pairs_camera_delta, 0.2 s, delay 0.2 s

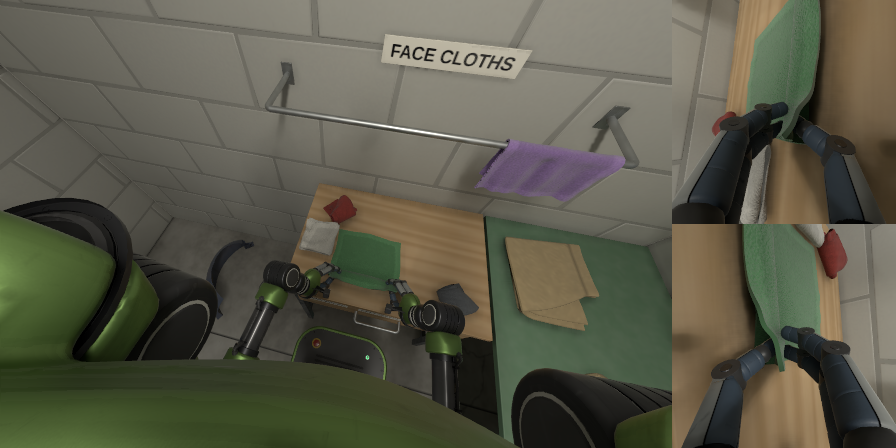R 186 205 794, -26 -38 89, 15 -92 -36, 0, tips 0 -10 146, 12 5 147, -12 3 146. L -3 165 820, 68 -17 72, -15 92 36, 0, tips 0 9 146, 12 -4 147, -12 -2 147. Base. Head 14 60. Camera 1638, 0 -50 -87

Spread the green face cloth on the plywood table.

R: position x=-7 y=+31 z=+1 rotation rx=-2.7 ry=-0.6 rz=+0.4 thumb thumb_x=+0 thumb_y=+29 thumb_z=-17 index index_x=+0 index_y=-24 index_z=-13 middle middle_x=+0 middle_y=-19 middle_z=-11 | L: position x=-6 y=+30 z=+1 rotation rx=-2.7 ry=-0.7 rz=+0.4 thumb thumb_x=+0 thumb_y=-30 thumb_z=-18 index index_x=+0 index_y=+24 index_z=-13 middle middle_x=+0 middle_y=+21 middle_z=-12 | base forward=+0 left=+0 turn_left=+0.0
